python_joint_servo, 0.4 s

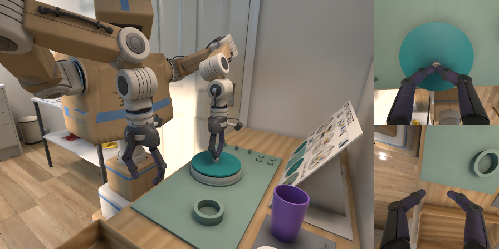R joints 122 30 -113 116 -71 21 161, 356 -219 121, -1 3 -100, 98 21 0, 45, tips 0 -31 146, 0 30 146. L joints 113 1 -114 88 -67 22 -90, 396 76 78, 0 0 -100, 4 -100 0, 1, tips 0 7 146, 0 -11 146. Torso joints 454. Base. Camera 705 -500 410, -58 75 -32, 79 61 1
right.servo_j([2.133, 0.531, -1.977, 2.018, -1.233, 0.364, 2.816])
right.gripper.move(0.045)
right.move_thumb(0.000, -0.031, 0.146)
right.move_index(0.000, 0.030, 0.146)
left.servo_j([1.968, 0.010, -1.981, 1.530, -1.175, 0.378, -1.577])
left.gripper.move(0.001)
left.move_thumb(0.000, 0.007, 0.146)
left.move_index(0.000, -0.011, 0.146)
torso.move(0.454)
base.move(0.000, 0.000, 0.000)

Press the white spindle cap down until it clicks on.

right.servo_j([2.138, 0.535, -1.974, 2.030, -1.233, 0.364, 2.824])
right.move_index(0.000, 0.031, 0.146)
left.servo_j([1.980, 0.012, -1.973, 1.539, -1.185, 0.384, -1.570])
left.gripper.move(0.031)
left.move_thumb(0.000, 0.024, 0.146)
left.move_index(0.000, -0.024, 0.147)
